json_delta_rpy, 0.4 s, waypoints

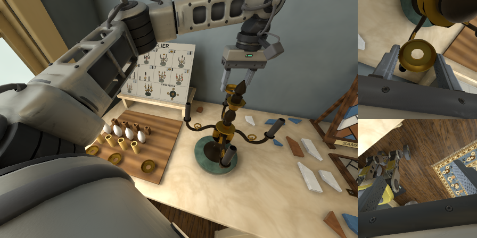R 250 -390 441, 0 0 -100, 0 -100 0, 110. L 510 118 308, 0 1 -100, -57 82 0, 56. Base. Head 36 44. Camera 106 49 510, 58 43 -69, 59 -80 0

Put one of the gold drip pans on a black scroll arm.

{"right": {"position": {"x": -0.1, "y": 0.0, "z": -0.1}}, "left": {"position": {"x": -20.9, "y": -134.3, "z": 18.6}, "rotation": {"roll": 0.0, "pitch": -0.2, "yaw": 0.0}, "grip": 0.42}}
